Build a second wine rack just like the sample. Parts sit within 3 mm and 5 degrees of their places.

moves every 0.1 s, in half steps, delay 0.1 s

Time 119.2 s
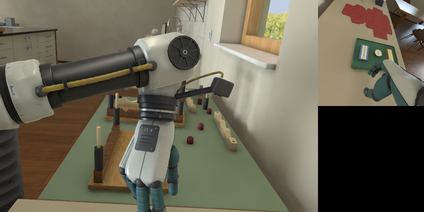C519 R508569338526595518464527411038t515520625i523574626m507574625r491540566l478539559e432526320

R539452491485458498500
R540450493486460497500
R536450495487462498500
R531454498487468498500
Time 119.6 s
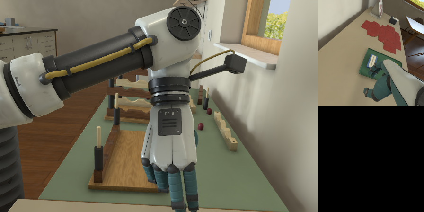C519 R515561336523596517491519402038t515520625i523574626m507574625r491540566l478539559e435528323

R524462502490474499500
R517470501492482498500
R508480502495490499500
hold
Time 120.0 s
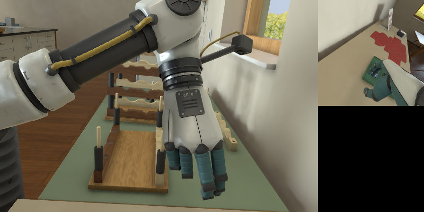C519 R521554335520597514509512401038t515520625i523574626m507574625r491540566l478539559e438529326

hold
hold
B501501501
B506506510
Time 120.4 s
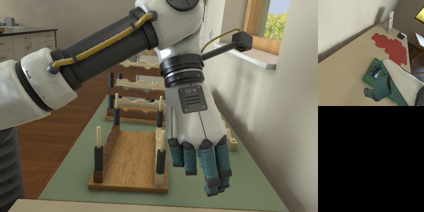C519 R521553335520597513511511401038t515520625i523574626m507574625r491540566l478539559e438530326

B515516526
R501496509500498500500 B525528543
B532537556
B536542563
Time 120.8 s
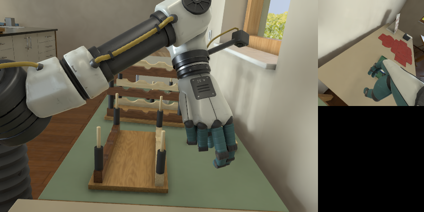C519 R530553361519597516520512403038t515520625i523574626m507574625r491540566l478539559e446530341

B536542563
B532537556
B525528544
B515517527
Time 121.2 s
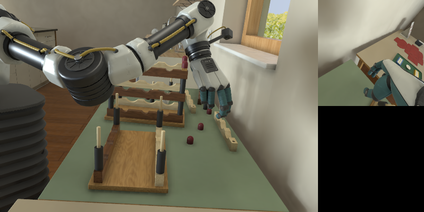C519 R541553418516597518537511408038t515520625i523574626m507574625r491540566l478539559e462529381

B506506512
B507502509
B516503518
B526507529
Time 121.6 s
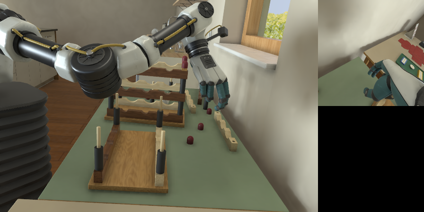C519 R543553428515597520541512410038t515520625i523574626m507574625r491540566l478539559e466528394

B535510539
B542512546
B544513549
B543513549
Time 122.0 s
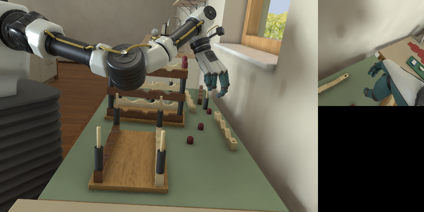C519 R552553469513597521552512415038t515520625i523574626m507574625r491540566l478539559e478530420

B540512546
B536510541
B529508533
B520506523
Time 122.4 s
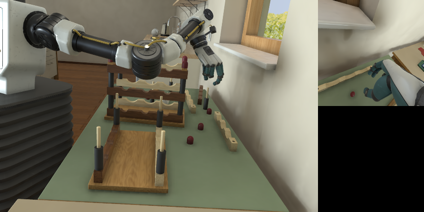C519 R556553510510597522563511423038t515520625i523574626m507574625r491540566l478539559e490529454

B510503512
hold
hold
hold
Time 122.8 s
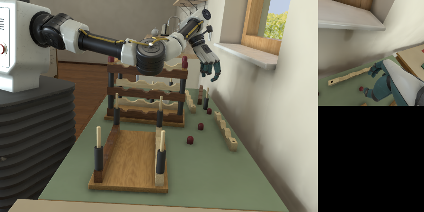C519 R556553519509597523565511425038t515520625i523574626m507574625r491540566l478539559e492529464

hold
hold
hold
hold
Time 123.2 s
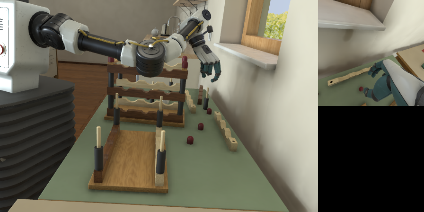C519 R556553520509597523565512425038t515520625i523574626m507574625r491540566l478539559e492530465

hold
hold
hold
R506506499497494499500
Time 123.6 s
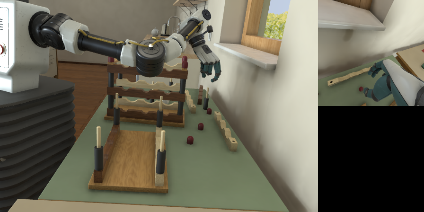C519 R556553519509597523565511425038t515520625i523574626m507574625r491540566l478539559e492529465

R517518497496486500500
R530530496491476501500
R538534494490470499500
R542538492488466500500
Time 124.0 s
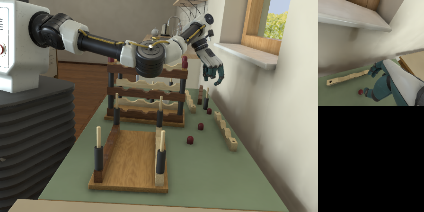C519 R560557519506598520573509432038t515520625i523574626m507574625r491540566l478539559e492530465

R541540487488464500500
R540542488490464499500
R537544487490464499500
R535546489490464499500
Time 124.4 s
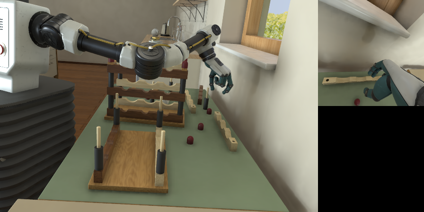C519 R569566517502599513587505451038t515520625i523574626m507574625r491540566l478539559e492531464

R531552489490464499500
R526558489490464499500
R522562489490464499500
R519564489492466498500
